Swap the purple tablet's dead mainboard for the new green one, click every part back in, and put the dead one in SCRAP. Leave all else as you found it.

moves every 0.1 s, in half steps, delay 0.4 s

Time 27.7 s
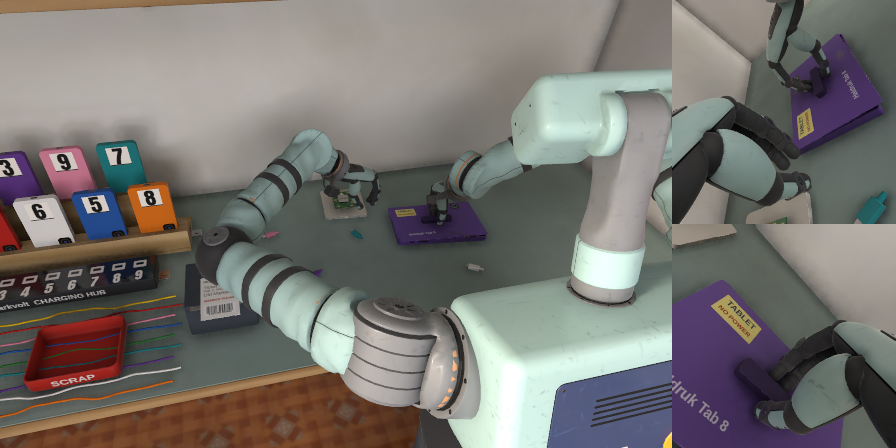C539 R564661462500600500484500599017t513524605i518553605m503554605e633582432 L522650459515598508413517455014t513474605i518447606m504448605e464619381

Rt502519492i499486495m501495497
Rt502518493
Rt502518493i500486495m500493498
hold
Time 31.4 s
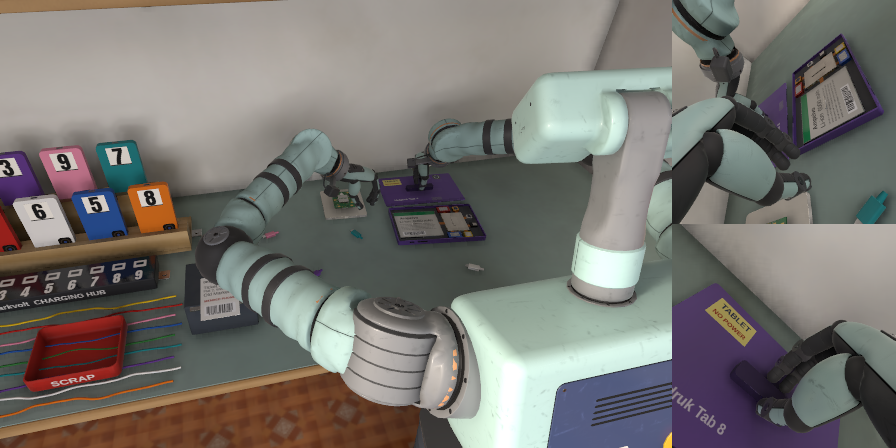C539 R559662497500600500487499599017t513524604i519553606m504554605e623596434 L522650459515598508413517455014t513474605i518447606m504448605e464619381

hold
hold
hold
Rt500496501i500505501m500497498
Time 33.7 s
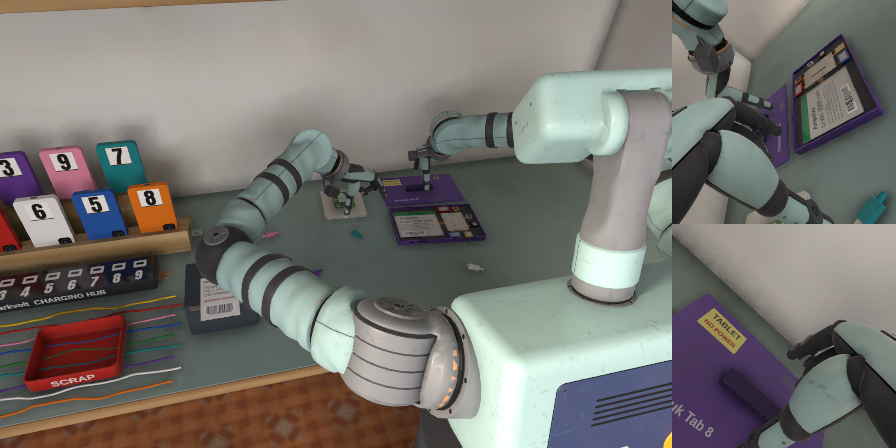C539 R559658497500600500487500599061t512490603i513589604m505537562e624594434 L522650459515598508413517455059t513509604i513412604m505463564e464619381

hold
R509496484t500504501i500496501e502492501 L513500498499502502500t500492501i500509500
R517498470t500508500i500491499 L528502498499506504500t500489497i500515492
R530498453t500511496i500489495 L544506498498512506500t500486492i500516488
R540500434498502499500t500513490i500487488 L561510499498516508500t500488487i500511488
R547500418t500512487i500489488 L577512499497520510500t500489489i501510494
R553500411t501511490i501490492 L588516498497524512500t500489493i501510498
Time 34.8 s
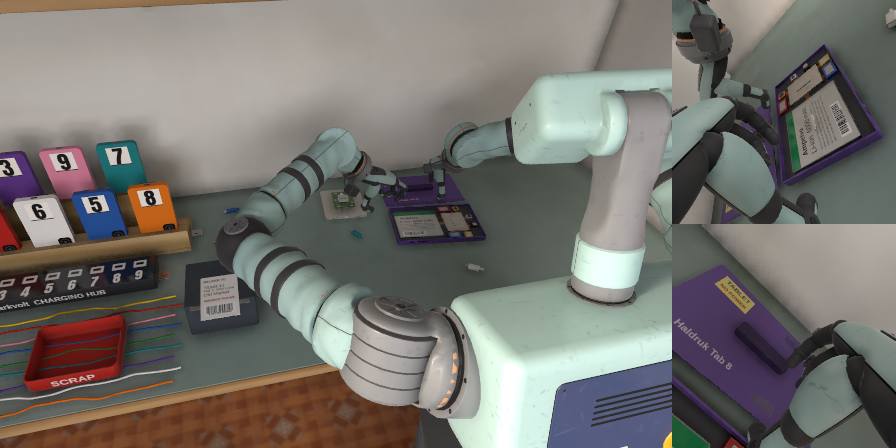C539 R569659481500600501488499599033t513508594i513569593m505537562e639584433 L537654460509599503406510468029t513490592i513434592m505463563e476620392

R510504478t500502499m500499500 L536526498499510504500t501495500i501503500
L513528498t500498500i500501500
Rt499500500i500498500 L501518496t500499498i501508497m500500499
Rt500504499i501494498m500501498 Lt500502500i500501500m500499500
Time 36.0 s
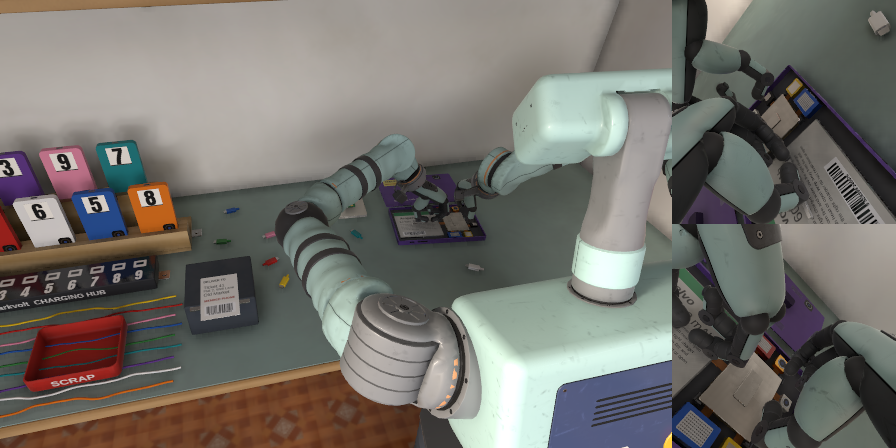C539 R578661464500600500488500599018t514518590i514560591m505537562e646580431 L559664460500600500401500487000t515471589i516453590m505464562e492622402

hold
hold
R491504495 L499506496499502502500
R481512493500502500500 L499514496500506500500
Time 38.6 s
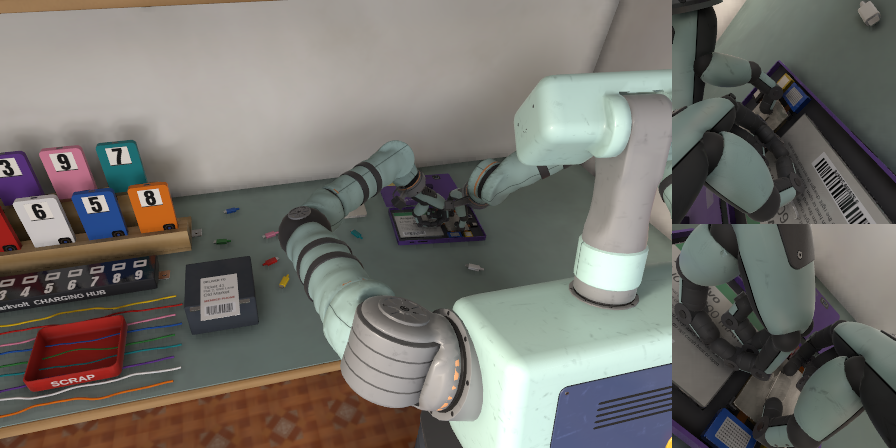C539 R575666463500600500489500599015t514521591i515559592m505537559e641584432 L559668460500600500401500490000t515465586i516455587m505463555e493625402

Lm500500502
Rt502516493i503484492m500500498
Rt503524488i505477486 L496518499
R498494499t503525486i505475484 L496520499m500500501
R498492499t503526486m500501499
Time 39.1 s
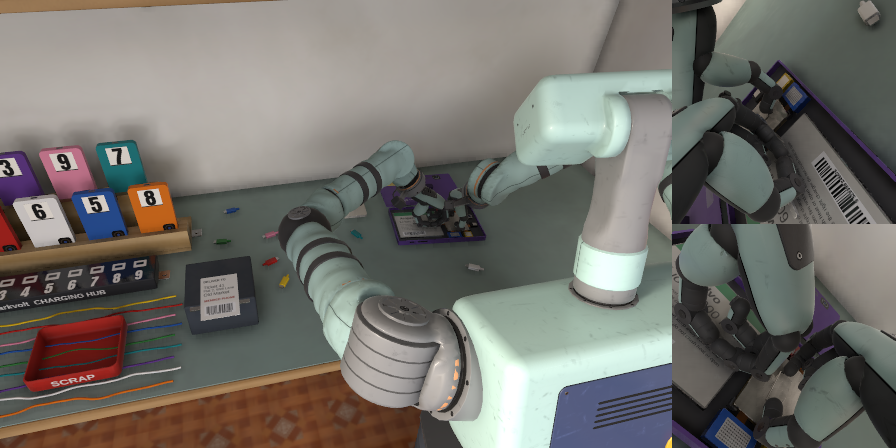C539 R575666463500600500489500599014t514521591i514559592m505537555e641584432 L559668460500600500401500490000t515466586i517455587m505464560e493625401

R498490499i505475484
R498488499i505475483
R498486499m500500499
R498482499
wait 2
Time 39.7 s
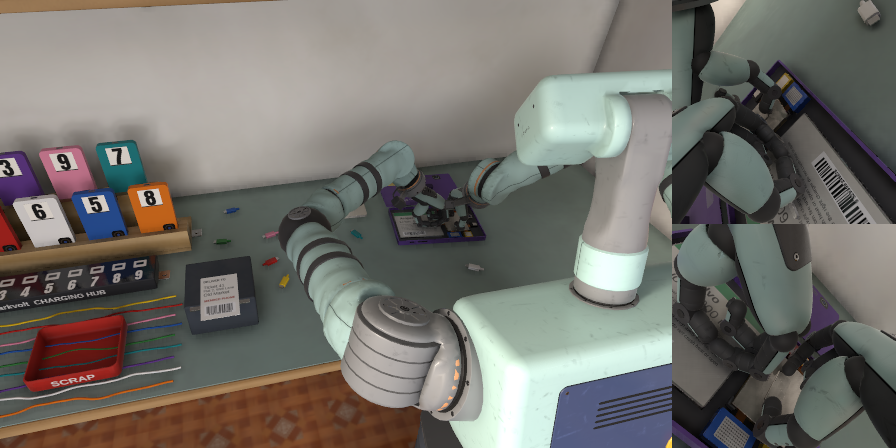C539 R575666463500600499489501599014t515522592i515559593m505538553e641583432 L559668460500600500401500490000t515466586i517455586m505464560e493625401

hold
hold
hold
R499498502
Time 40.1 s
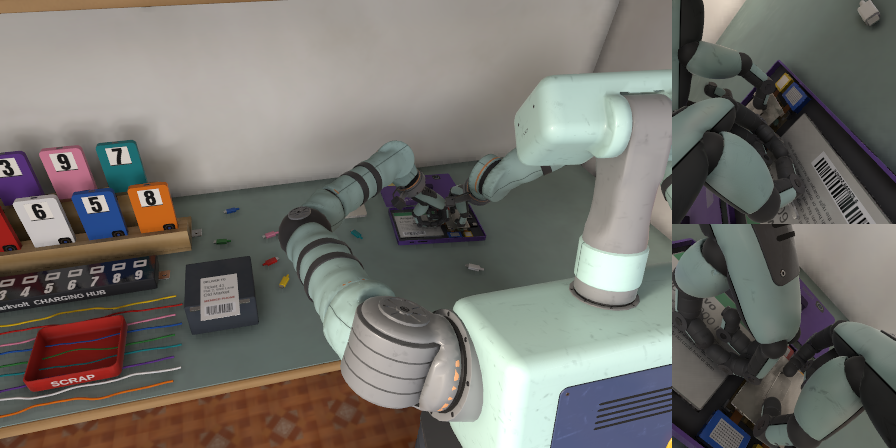C539 R574664463500600500489500599014t515521592i514558592m505538552e642582432 L559668460500600500401500489000t515466586i517455586m505464560e493625402

hold
R499500502
hold
hold
R499492502t502524484i505476485
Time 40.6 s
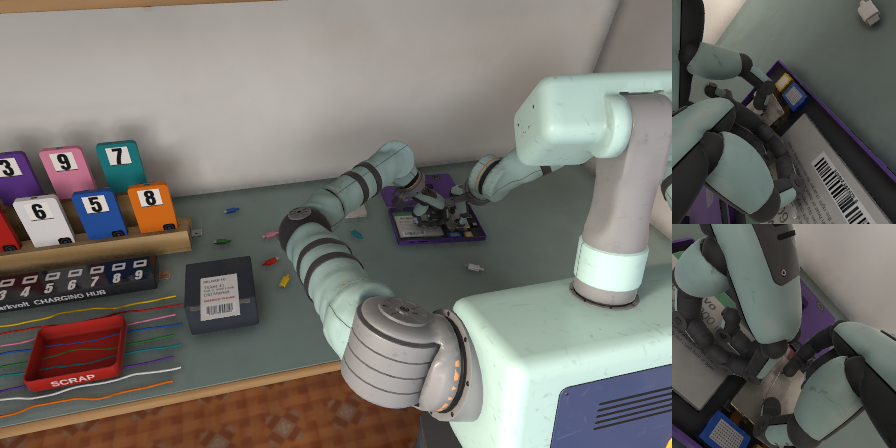C539 R574664463500600500489500599014t515521592i514558592m505538552e642582432 L559668460500600500401500490000t515466586i517455586m505464560e493625402

R500488500t501521487i504479488
R506482500t501519489i504481490
R518480503t501517490i502483491
R545486504t502516491
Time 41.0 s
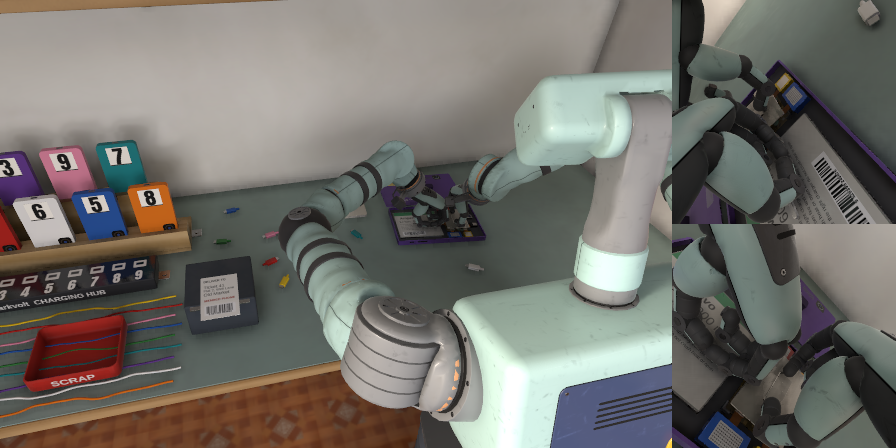C539 R574664463500600500489500599014t515521592i514558592m505538552e642582432 L559668460500600500401500490000t515466586i517455586m505464560e493625402

R569494507t501515492i503485492
R587498508i503485493
R591502509t500514493i503486493e576502476
R573514506
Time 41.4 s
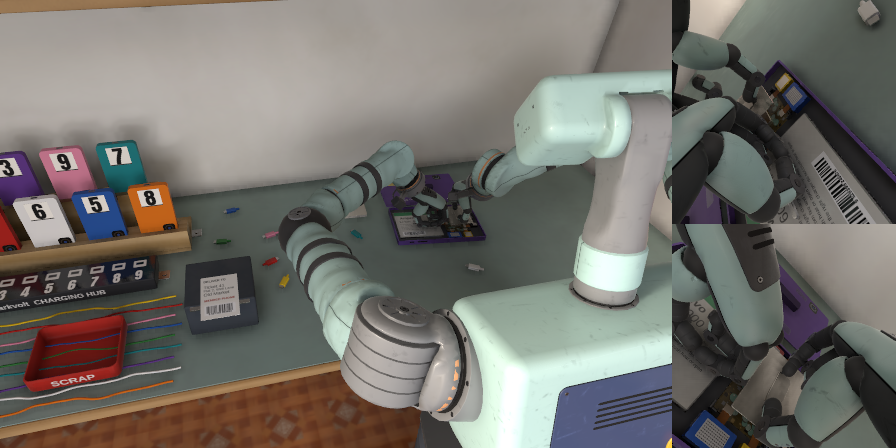C539 R578660463500600500489500599015t514521592i514558592m505538552e647580430 L559668460500600500401500490000t515466586i517455586m505464560e493625402

R548528506t500513494
R524534505
R506530502
R498520499i501487493
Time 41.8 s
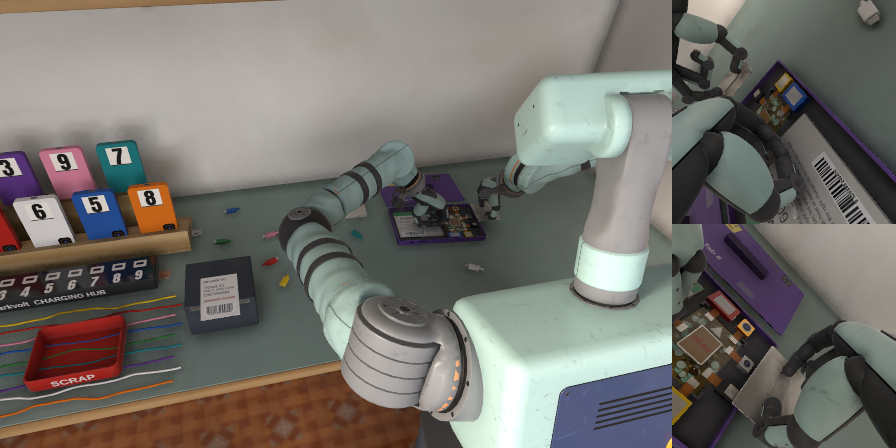C539 R596660465500600500489500599015t514521591i515558592m505538552e663581426 L559668460500600500401500489000t515466586i517455586m505464560e493625401

R498510499
hold
hold
Rt501510496i502490496
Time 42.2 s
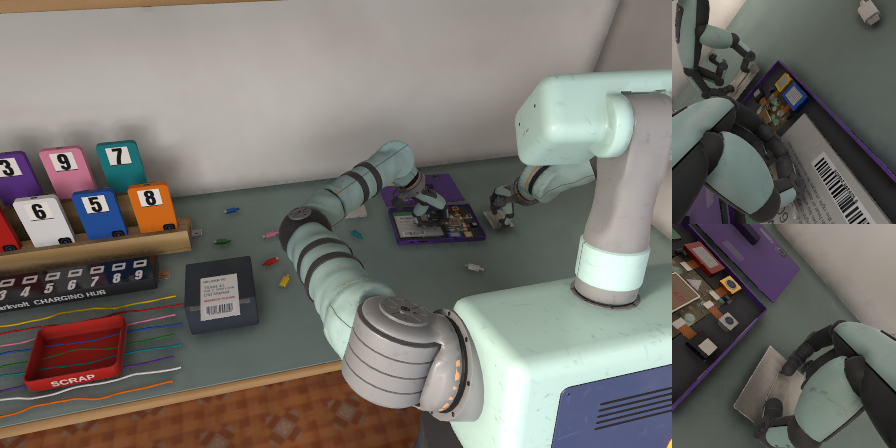C539 R601667466500600500489500599015t514521591i515558592m505538552e665585427 L559668460500600500401500489000t515466586i517455586m505464560e493625401

R499498502t500503499i500496499
R499496502t500499500i500501500
R498492499i500502500
R498484499t500499500
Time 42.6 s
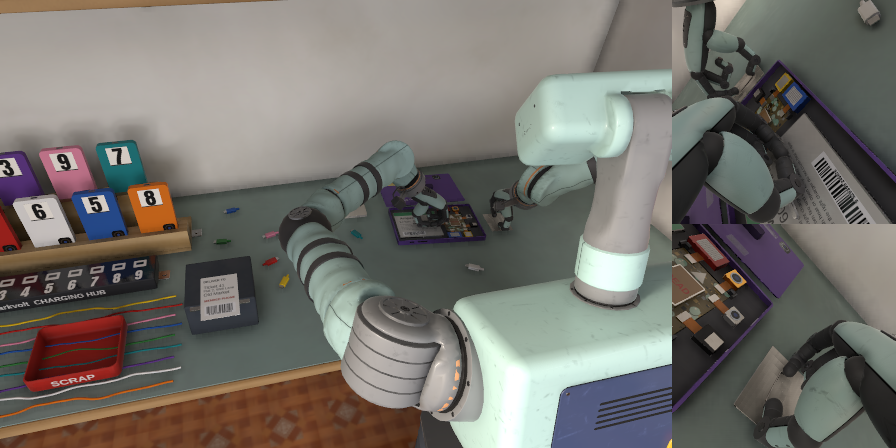C539 R601668466500600500489500599015t514521591i514558592m505538552e665585427 L559668460500600500401500489000t515466586i517455586m505464560e493625401

R496476501i500501500m500499503
R480474503m500499506
R461478505m500499507
R439488510i500499499m500500506
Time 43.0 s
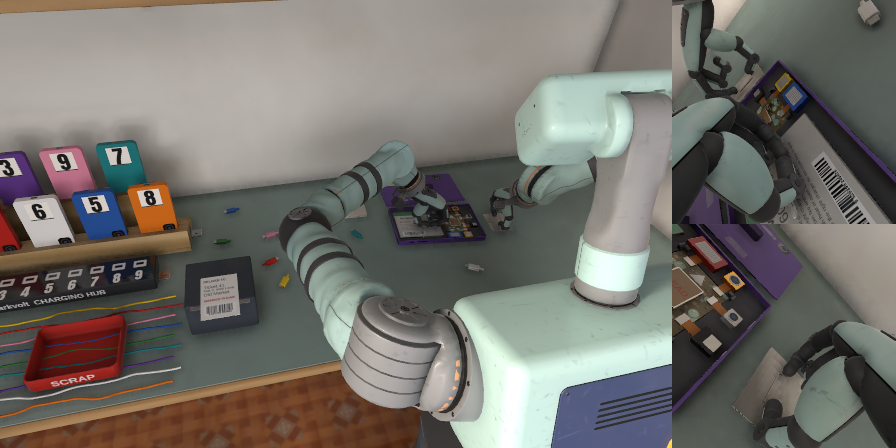C539 R600666466500600500489500599016t514520591i514560592m505538552e665584426 L559668460500600500401500490000t515466586i517455586m505464560e493625401

R431496509500502500500m500500504
R444504507e441502518
R465510505502500501500
R483506501m500500501
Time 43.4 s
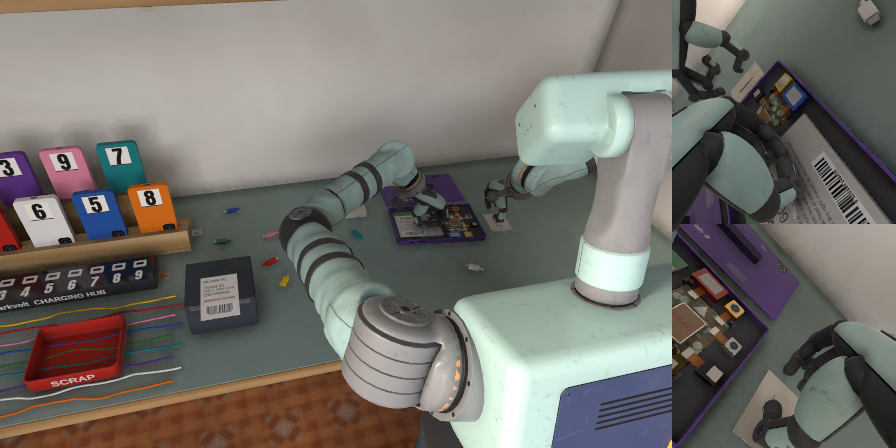C539 R593662467500600500489500599016t514519591i514560592m505537559e659582428 L559668460500600500401500489000t515466586i517455586m505464560e493625401

R496500501
R500500500500500500500
R500500500
Rt500503499i500497500
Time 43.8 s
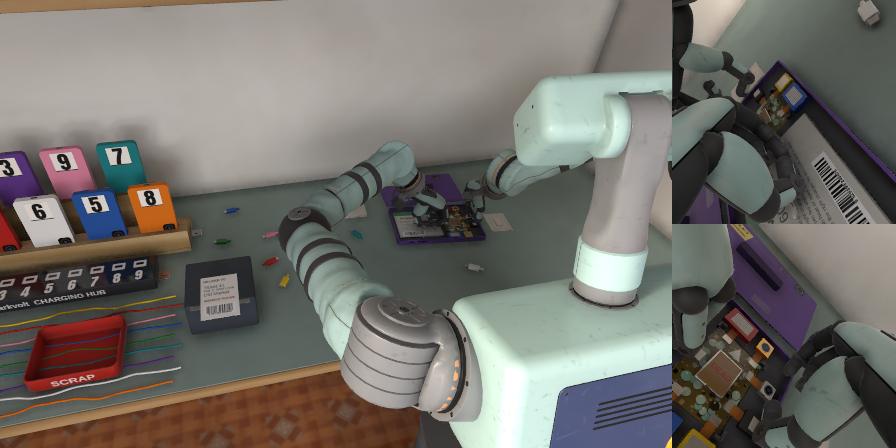C539 R584664468500600500490500599016t514519591i514559591m505537562e650583431 L559668460500600500401500490000t515466586i517455586m505464560e493625402

R499508502t501505499i501495500
R500518500t501505500
R500518500i501495500
R500510500
Rt500502500
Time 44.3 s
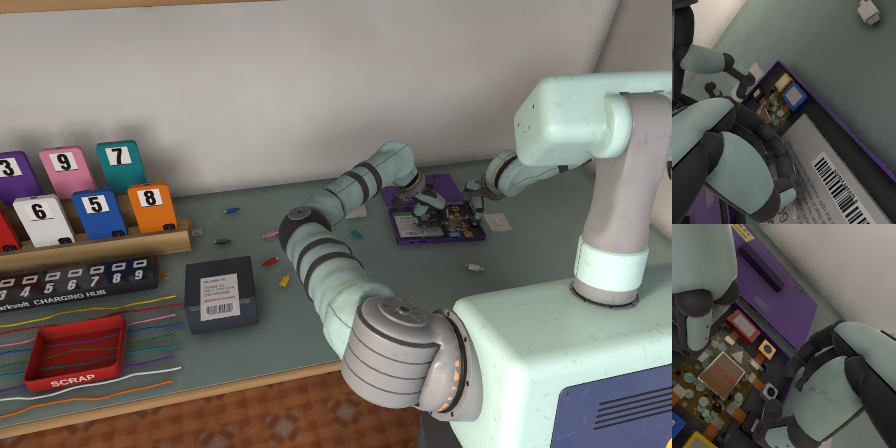C539 R584664468500600500490500599013t514521590i514557591m505537562e650583431 L559668460500600500401500490000t515466586i517455586m505464560e493625402

Rt500502500
R499502502t500502500
Rt500500499i500497499
Rt501505497i501492497m500500498
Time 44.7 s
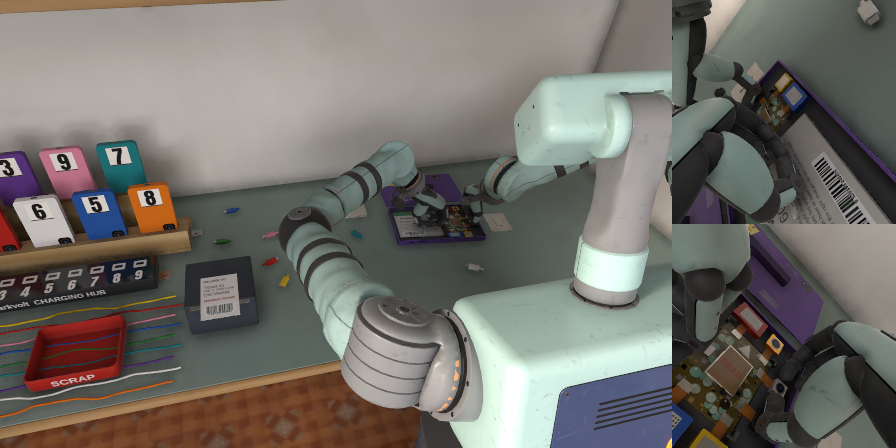C539 R584667468500600500490500599007t514525590i515552591m505537562e650585432 L559668460500600500401500489000t515466586i517455586m505464560e493625402

Rt502513493i503486492m500500497
R498500499t502516492i503484491
Ri503485490m500500497
Rt502517491i504483489
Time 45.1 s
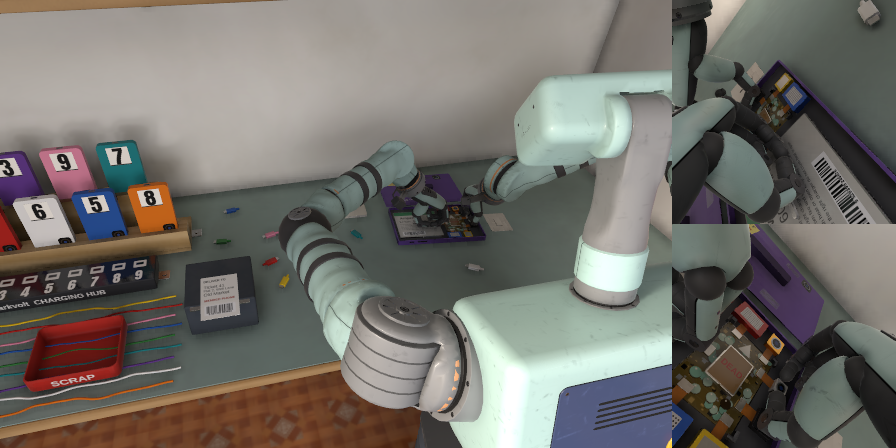C539 R584667468500600500490500599003t515527589i515550591m505537562e650585432 L559668460500600500401500490000t515466586i517455586m505464560e493625402

Rt503518490i504482488m500500497
Ri504481487
Rt503519489m500500497
hold
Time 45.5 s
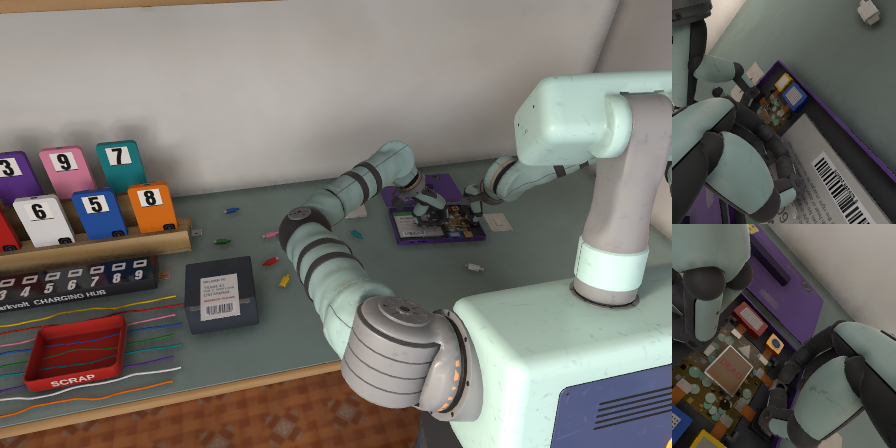C539 R584667468500600500490500599002t515529589i516549591m505537558e650585432 L559668460500600500401500490000t515466586i517455586m505464560e493625402

Rt503520487i505480485m500501498
hold
Rt503521486i505479484
hold
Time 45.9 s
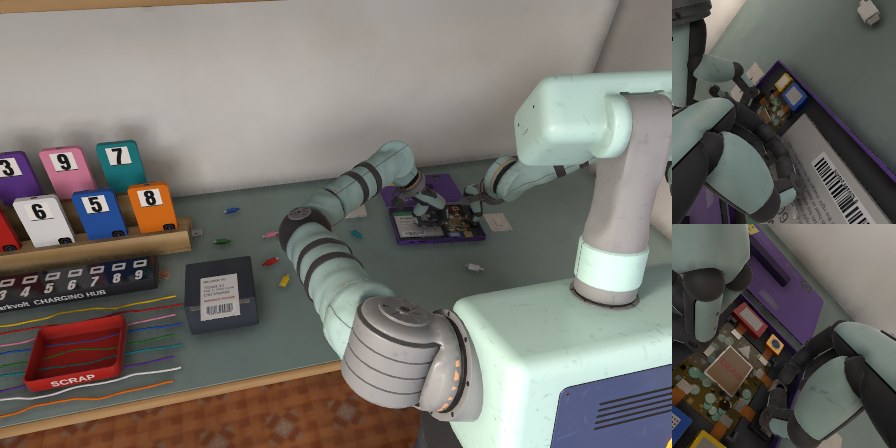C539 R584667468500600501490499599002t515529590i515549592m505537555e650585432 L559668460500600500401500490000t515466586i517455586m505464560e493625402

Ri505478483m500500499
Rt503522485i505478482
hold
R498498499t504523484i506477481 L496522499
R498494499 L496524499
R498490499
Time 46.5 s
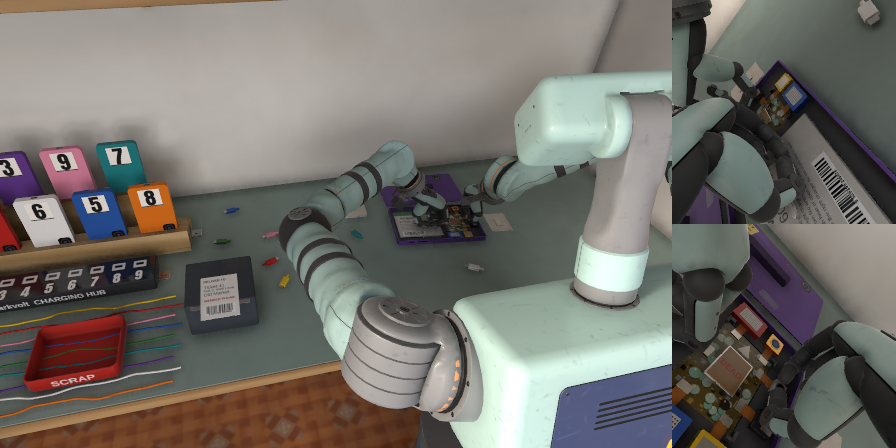C539 R584667468500600501490499599002t515529590i515549592m505538553e650585432 L559668460500600500401500489000t515466586i517455586m505464560e493625402

R500488500
R501490498
R498494499
R498496501t503524481i506478481
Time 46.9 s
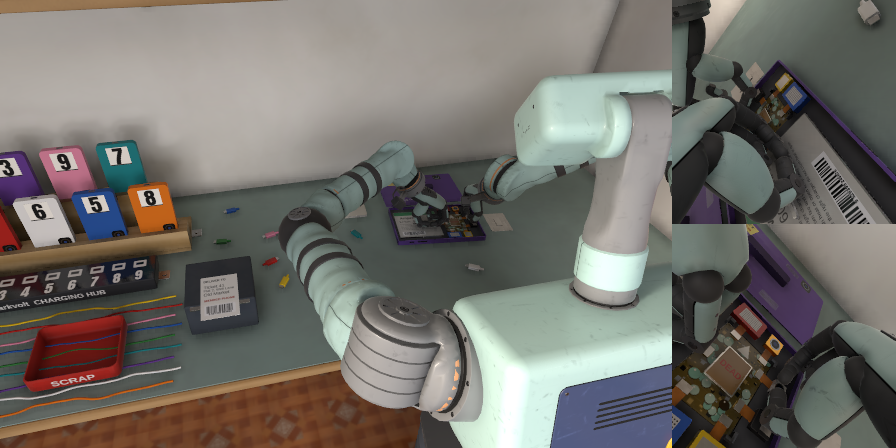C539 R584666468500600500490500599002t515529591i515549592m505538553e650584431 L559668460500600500401500490000t515466586i517455586m505464560e493625401

R499498502
Rt503525478i505481485
Rt504524480i501492502
R499498502t504526479i500493504
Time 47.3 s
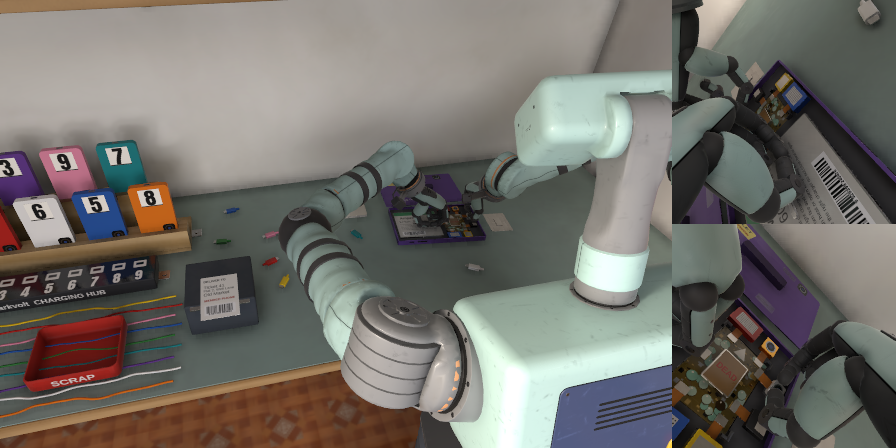C539 R584665468500600500490500599002t516527593i516546590m505538553e650584431 L559668460500600500401500489000t515466586i517455586m505464560e493625402

R499494502t503525481
R500488500
R498478499t504524481i500496500
R499468504t502498499i497515512m500500501
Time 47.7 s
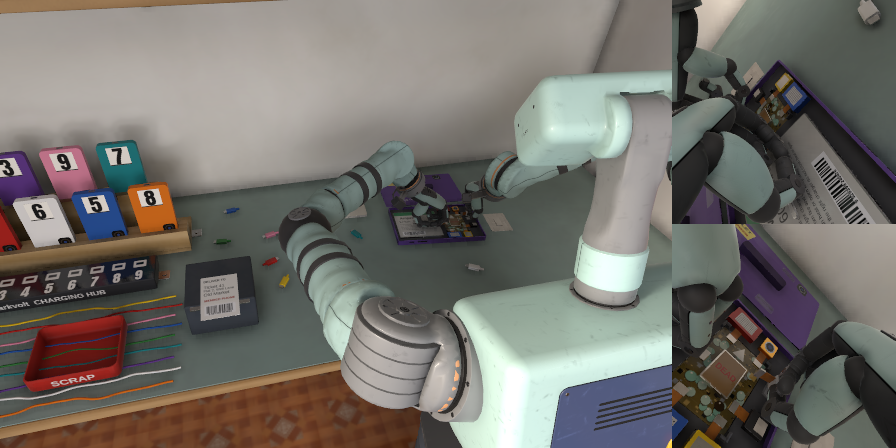C539 R584664468500600500490500599000t516533593i519531581m505537553e650583431 L559668460500600500401500489000t515466586i517455586m505464560e493625402

R507466521m500499504
R514472539m500499506
R512484532m500499506
Rm500500505
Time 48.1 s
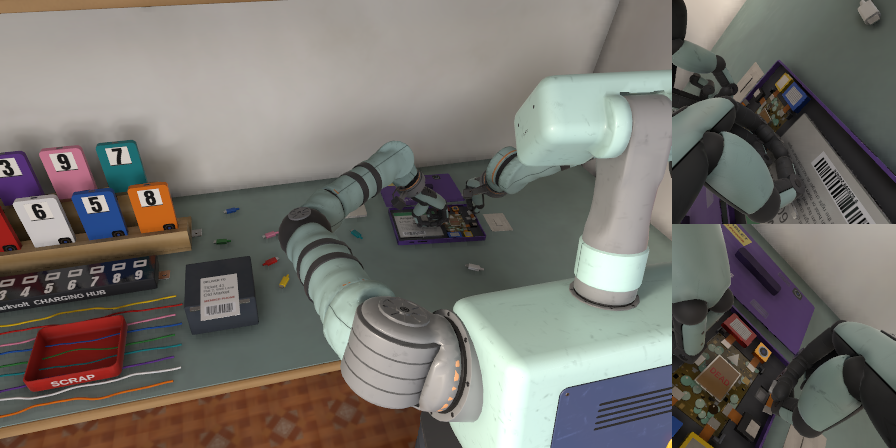C539 R584660468500600501490499599000t512540591i519528581m505538553e651581430 L559668460500600500401500489000t515466586i517455586m505464560e493625402

hold
L500500500500500500500
Rm500500501
Rm500500501 L500502500
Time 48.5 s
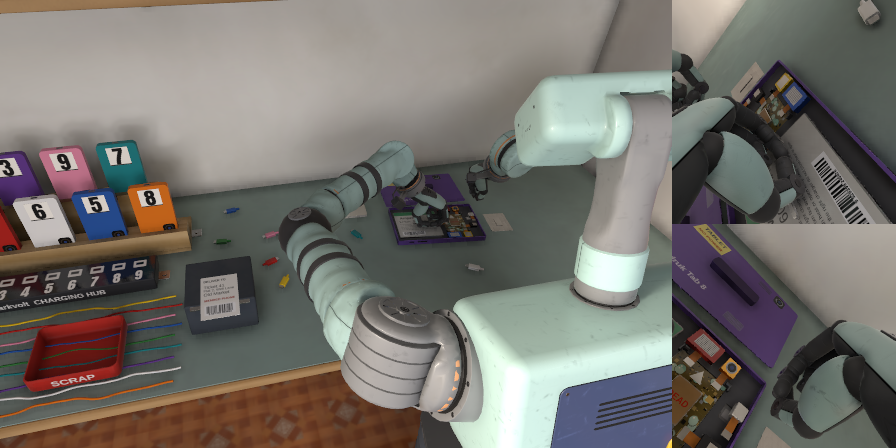C539 R586656474500600500490500599000t511539591i518531583m505536560e653580429 L559668460500600500401500489000t515466586i517455586m505464560e493625401

Li499496503
hold
L499504498
hold
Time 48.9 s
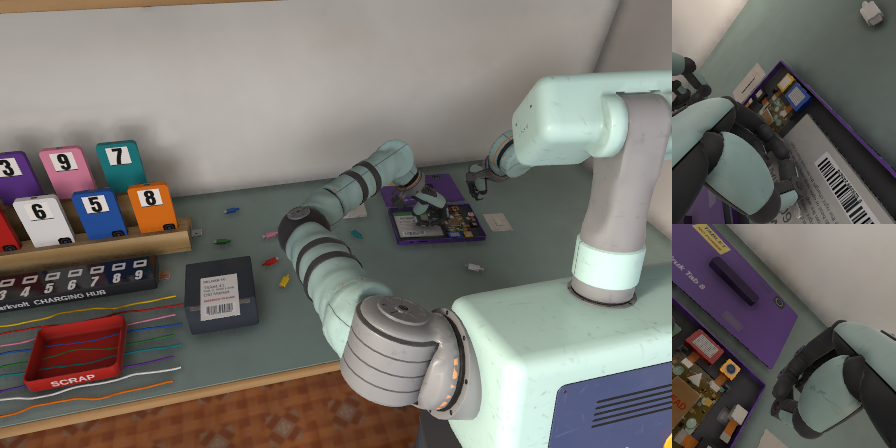C539 R586657474500600500490500599000t511539591i518531583m505536562e653580429 L559667460501600500401501490000t515468588i516453589m505464560e493624402

hold
hold
hold
hold
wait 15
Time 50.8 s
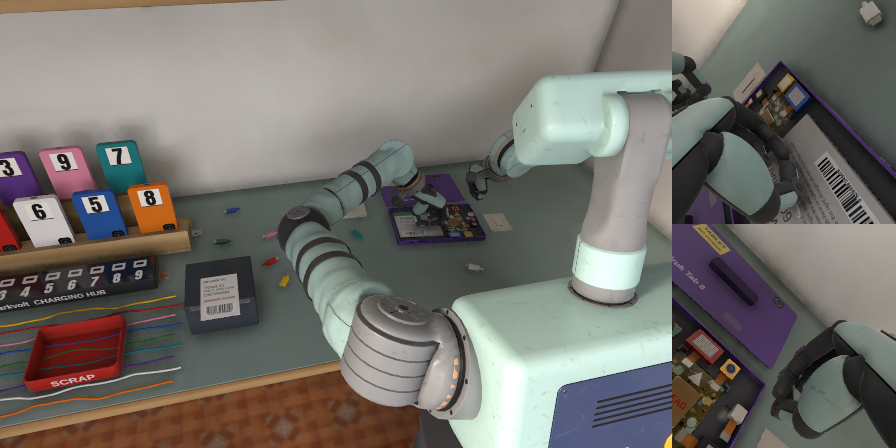C539 R586656474500600500490500599000t511539591i518531583m505536562e653580429 L559667460501600500401501490000t515469589i516453589m505464560e493624401

hold
hold
hold
hold
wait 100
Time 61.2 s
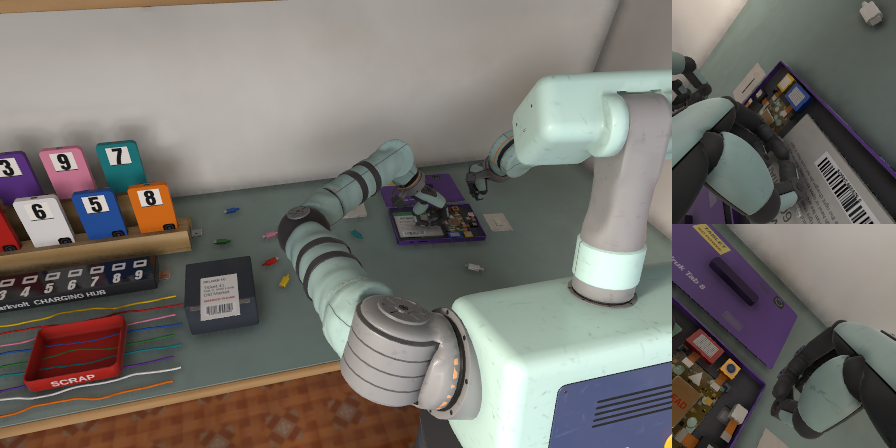C539 R586656474500600500490500599000t511539591i518531583m505536562e653580429 L559667460501600500401501490000t515469589i516453589m505464560e493624401

hold
hold
hold
hold
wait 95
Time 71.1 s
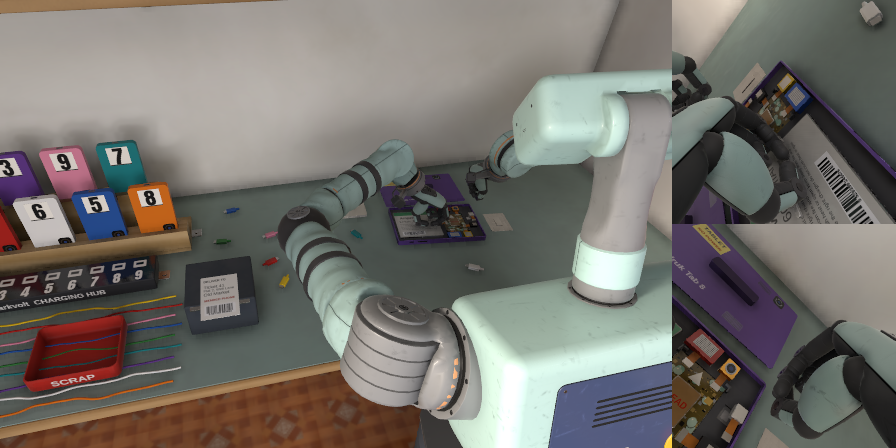C539 R586656474500600500490500599000t511539591i518531583m505536562e653580429 L559667460501600500401501490000t515469589i516453589m505464560e493624401

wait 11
R499498498500500494500t504497500i498513509
R497500495501498488500t503493500i497517509
R498502493502498486500t503489500i496520509
R498504493502498486500t503489500i496520508
R498504493502500486500t504493500i497515507
R498504493502500484500t502497499i499506502
R497502495501498484500
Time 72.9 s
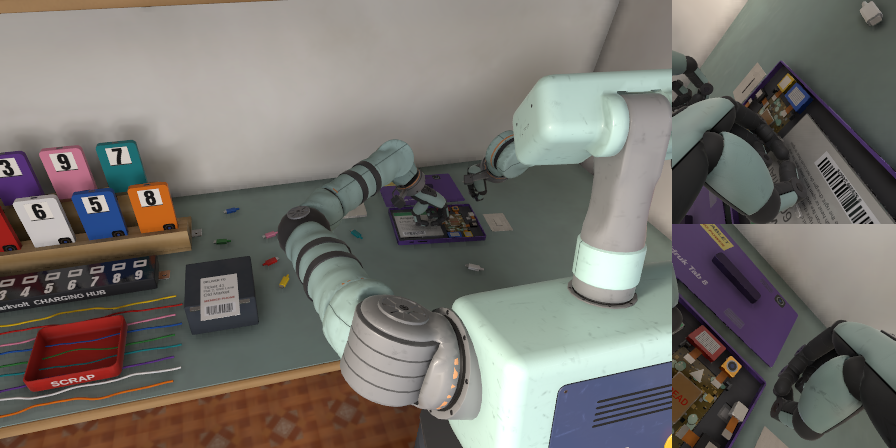C539 R586657473507600501489500599000t510534592i518537585m505536562e650579430 L559667460501600500401501490000t515469589i516453589m505464560e493624401

R497502495500498485500
R498502493502498486500
R498502493502498486500
R496504493502498484500
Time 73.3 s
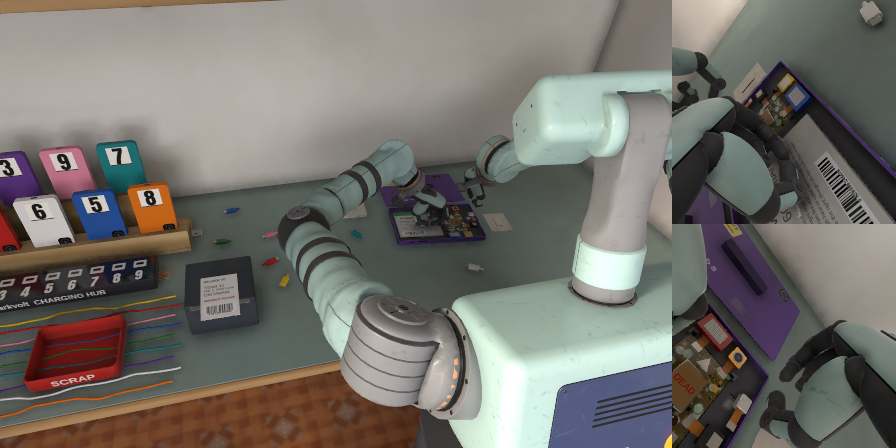C539 R586658472518598502488500599004t514527591i515552592m505536562e645579430 L559667460501600500401501490000t515469589i516453589m505464560e493624401

R498504493502500484500
R498504493502500486500
R498502493502498486500
R497502495502498484500
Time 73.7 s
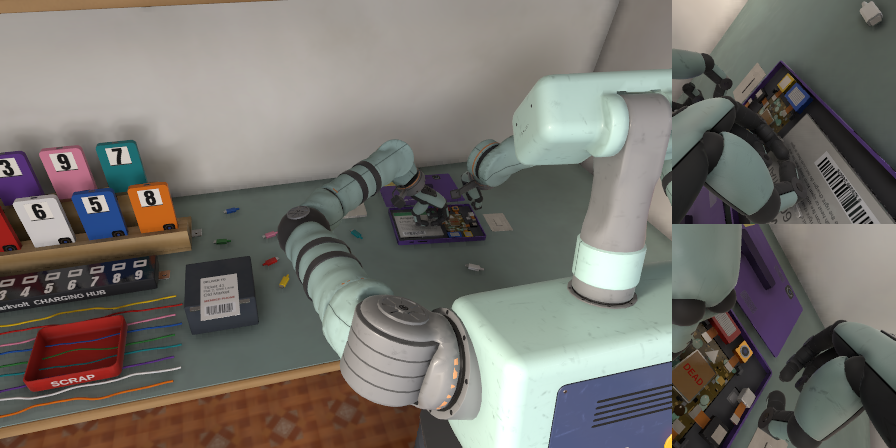C539 R586659471529596504486500599005t514527591i515552592m505536562e639578431 L559667460501600500401501490000t515469589i516453589m505464560e493624401

R497504495502500486500
R499512496501500490500
R499516496500500494500
R499510496
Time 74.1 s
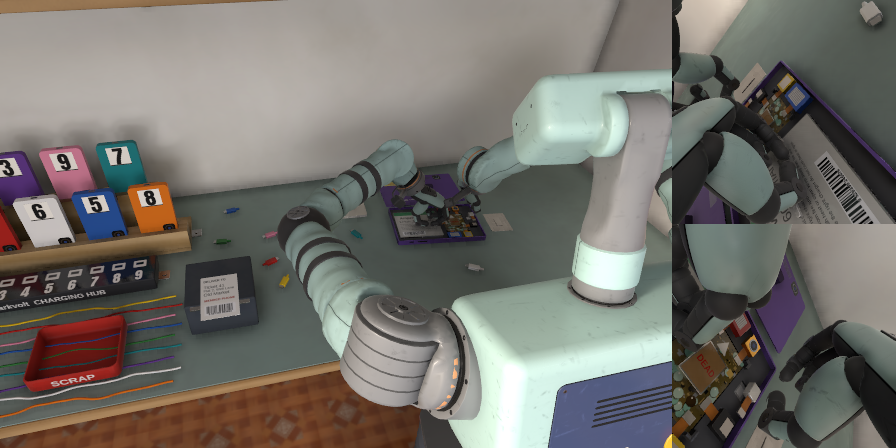C539 R586660470540591506486500599005t514527591i515552592m505536562e633578431 L559667460501600500401501490000t515469589i516453589m505464560e493624401

R501502498
hold
hold
hold
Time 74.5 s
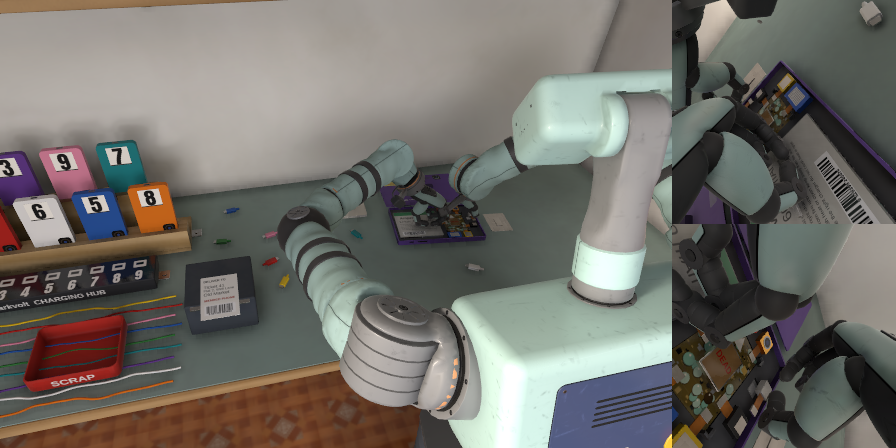C539 R585663469545589506486500599005t514527591i515552592m505536562e629580431 L559667460501600500401501490000t515469589i516452589m505464560e493624401

hold
R501496498
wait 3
R506498500500498500500t500499500i500501500
R510500501501496498500
R508504502
R504506501500500500500
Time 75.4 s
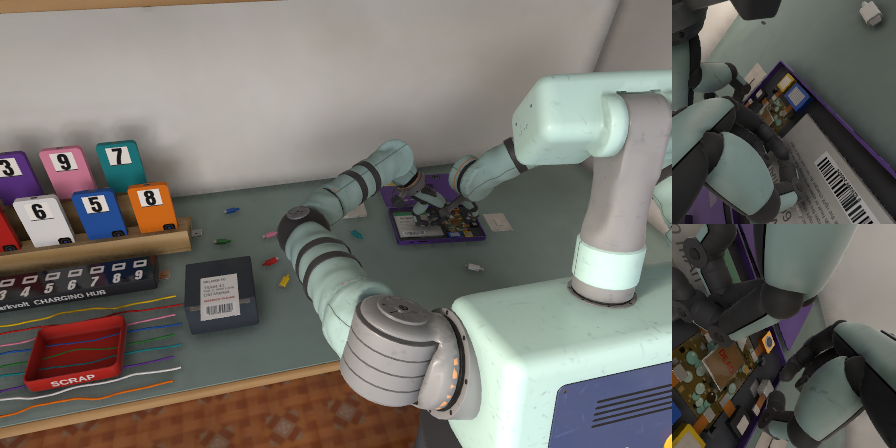C539 R585663469545589506486500599005t514527591i515552592m505536562e629579431 L559667460501600500401501490000t515469589i516452589m505464560e493624401

R501506498
R501504498
R500504500
hold
